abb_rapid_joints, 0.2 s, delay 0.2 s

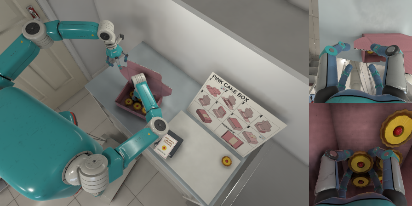R joints 57 27 -60 77 62 -88 -84, 496 -135 870, 0 0 -100, -76 65 0, 46, tips 0 -29 122, 30 0 122, 0 30 122, -29 0 122. L joints 97 25 -80 64 -76 83 18, 532 24 1090, 0 -11 -99, 77 -63 7, 61, tips 0 37 123, 37 0 123, 0 -37 123, -37 0 123. Torso joints 522. Base. Camera 115 -464 1886, 36 22 -91, 53 -85 0
T_ROB_R: MoveAbsJ [57.4,27.1,-59.5,76.8,61.9,-88.5,-84.5], vmax, fine, tool0;
T_ROB_R: g_MoveTo 46.1;
T_ROB_R: Set_thumb [0.0,-29.3,122.1];
T_ROB_R: Set_index [30.0,0.0,122.3];
T_ROB_R: Set_middle [0.0,30.1,122.3];
T_ROB_R: Set_ring [-29.4,0.0,122.4];
T_ROB_L: MoveAbsJ [97.4,25.1,-80.2,64.0,-76.1,82.7,18.0], vmax, fine, tool0;
T_ROB_L: g_MoveTo 61.1;
T_ROB_L: Set_thumb [0.0,37.1,122.7];
T_ROB_L: Set_index [37.4,0.0,123.3];
T_ROB_L: Set_middle [0.0,-37.4,123.0];
T_ROB_L: Set_ring [-37.1,0.0,123.3];
Set_torso [522.1];
Set_base [0.0,0.0,0.0];

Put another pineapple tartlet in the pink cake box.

T_ROB_R: g_MoveTo 57.1;
T_ROB_R: Set_thumb [0.0,-36.7,122.4];
T_ROB_R: Set_index [37.1,0.0,122.9];
T_ROB_R: Set_middle [0.0,37.4,122.6];
T_ROB_R: Set_ring [-37.1,0.0,123.0];
T_ROB_L: g_MoveTo 61.2;
T_ROB_L: Set_thumb [0.0,36.9,122.7];
T_ROB_L: Set_index [37.5,0.0,123.3];
T_ROB_L: Set_middle [0.0,-36.6,123.3];
T_ROB_L: Set_ring [-36.7,0.0,123.3];
Set_base [-0.1,-0.1,0.0];
